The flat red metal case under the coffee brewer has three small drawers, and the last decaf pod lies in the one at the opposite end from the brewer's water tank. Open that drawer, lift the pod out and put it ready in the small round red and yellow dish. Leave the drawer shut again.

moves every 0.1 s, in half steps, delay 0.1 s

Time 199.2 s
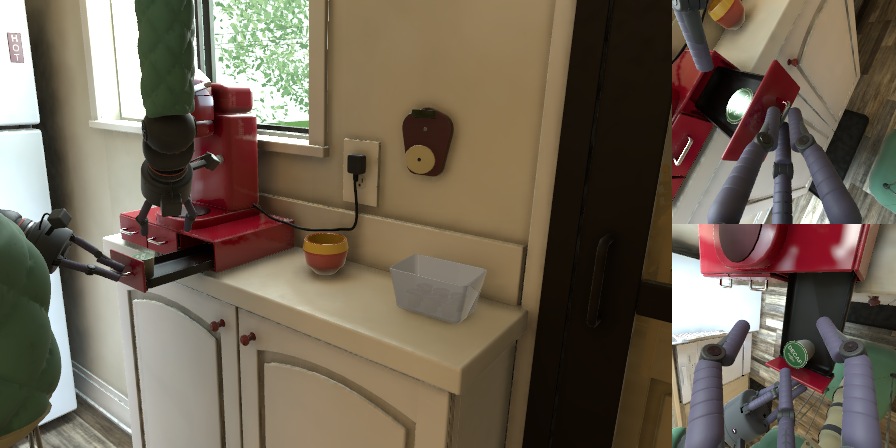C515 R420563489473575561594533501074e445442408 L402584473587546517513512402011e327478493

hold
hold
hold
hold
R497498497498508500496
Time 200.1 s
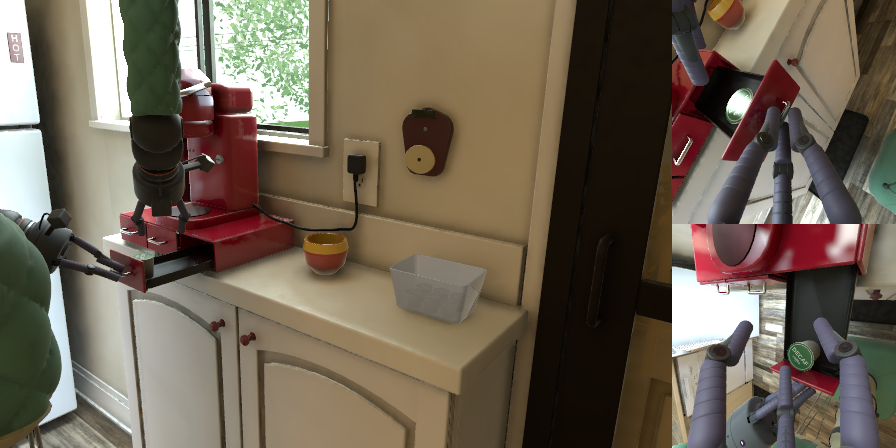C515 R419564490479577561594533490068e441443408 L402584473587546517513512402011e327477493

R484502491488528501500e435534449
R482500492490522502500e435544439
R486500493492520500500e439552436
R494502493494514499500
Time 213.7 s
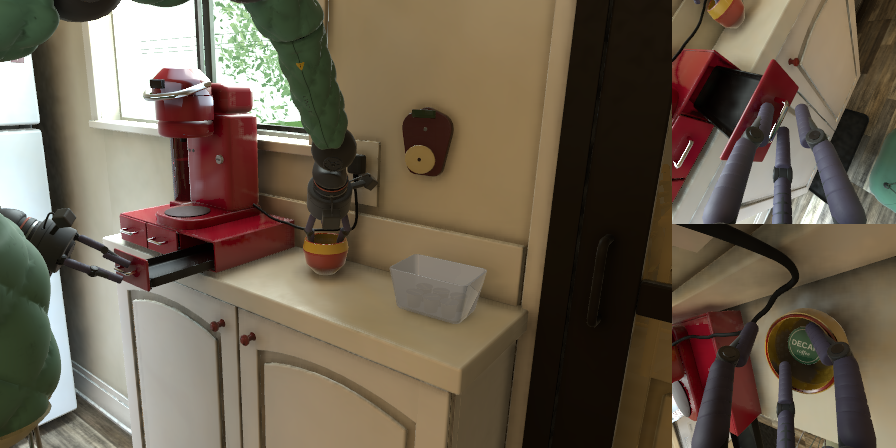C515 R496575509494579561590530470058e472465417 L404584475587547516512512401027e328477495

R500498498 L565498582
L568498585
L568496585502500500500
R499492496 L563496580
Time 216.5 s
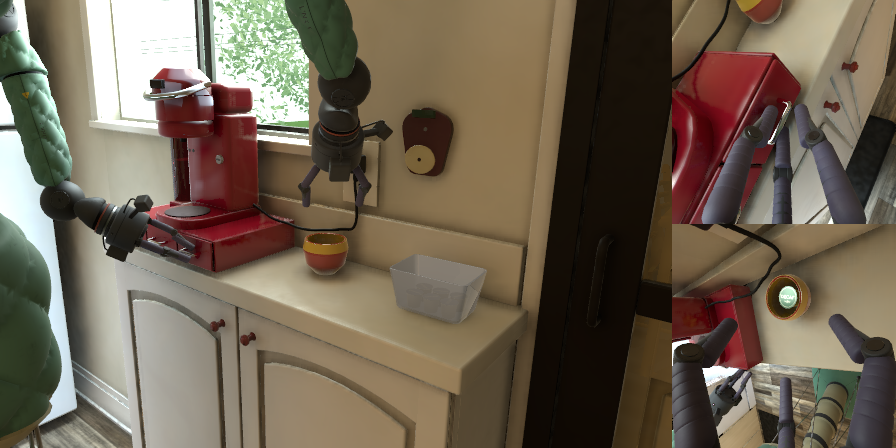C515 R499548482493579561590531470095e468439392 L426584502587547516512513402025e345473498

L478488495
L454474488500498500522
L426452480
L408434475498500500540
L406420476500500500540
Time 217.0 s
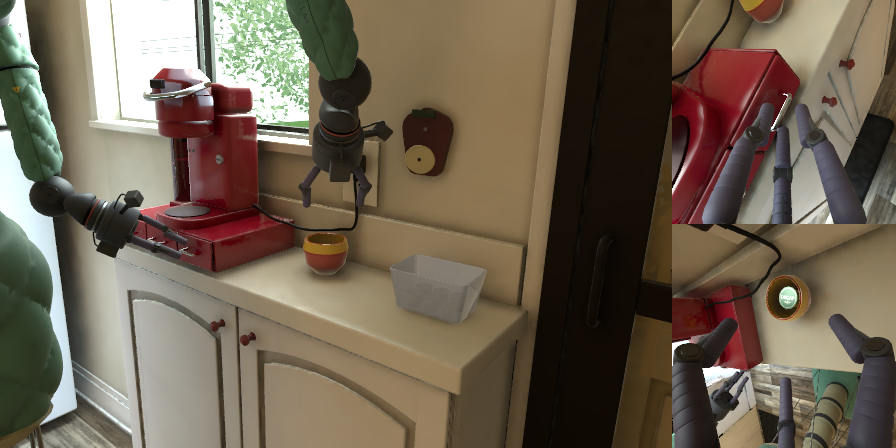C515 R499548482493579561590531470095e468439392 L420581501587547517512513402027e340469497

R498496498 L411416479500502500540
L431428483500502500540
L448446487500502500540
L472468492
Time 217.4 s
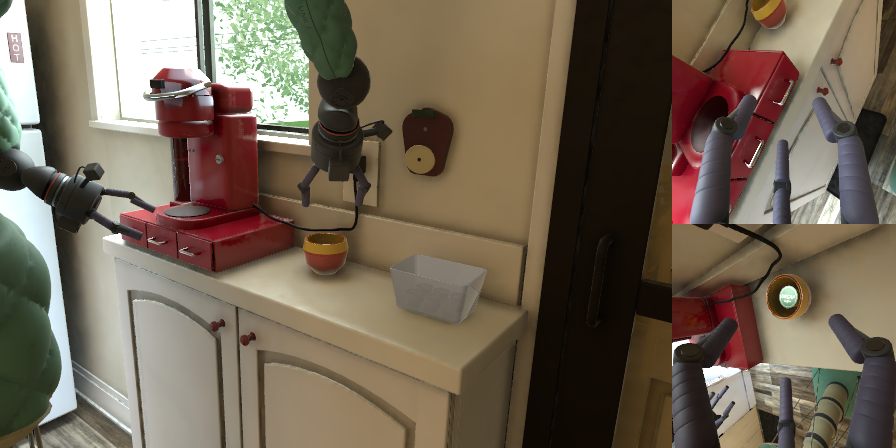C515 R499548482493579561590531470095e468439392 L405568498587547517512513402067e326456492

L487484495
hold
hold
hold
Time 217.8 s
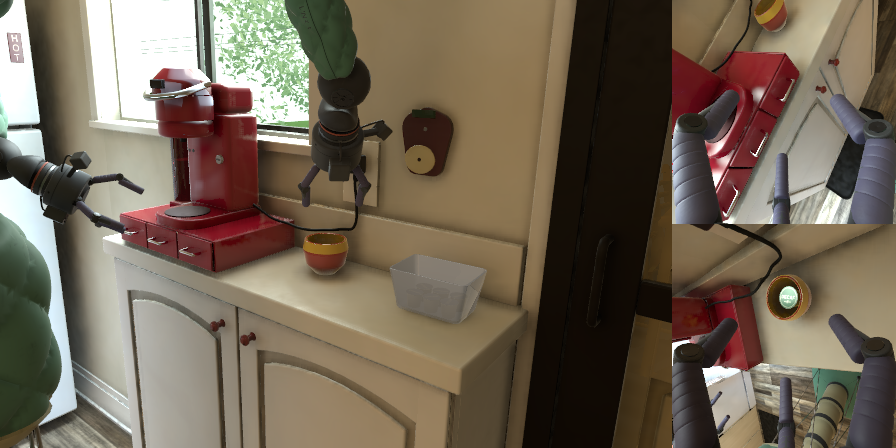C515 R499548482493579561590531470095e468439392 L401564497587547516512513402094e323452490

hold
hold
hold
hold
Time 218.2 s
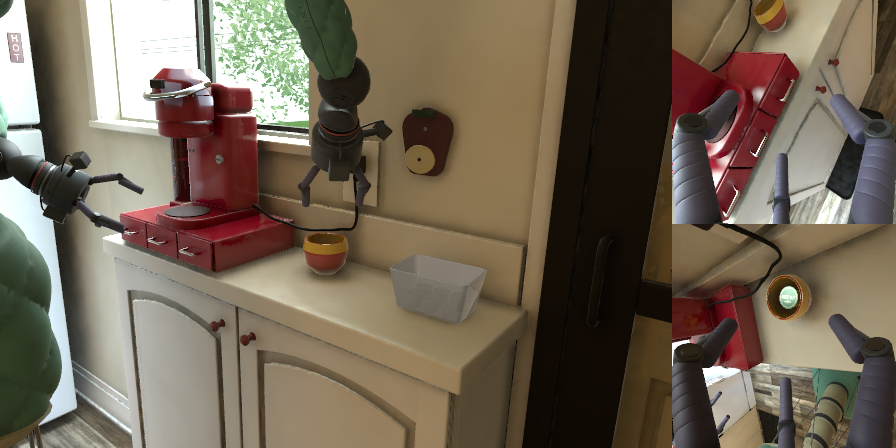C515 R499548482493579561590531470095e468439392 L401564497587547516512513402094e323452490

hold
hold
hold
hold
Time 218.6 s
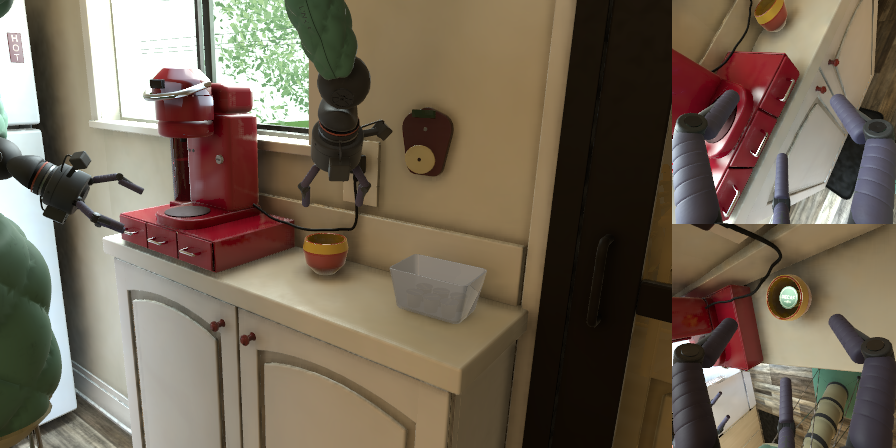C515 R499548482493579561590531470095e468439392 L401564497587547516512513402094e323452490

done
